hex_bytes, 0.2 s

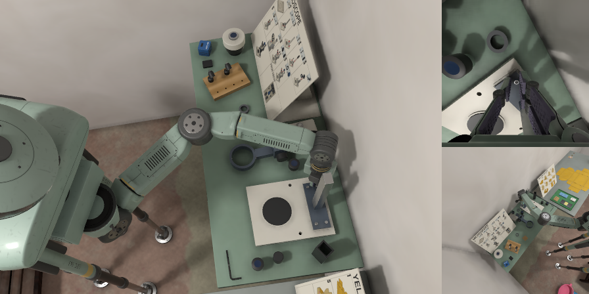R 193 1246 429, 3 100 -9, 87 -7 -49, 16. Base. Camera 1295, -9 90 42, 100 10 0

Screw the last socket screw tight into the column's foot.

7FB806800809804357DDD800800800
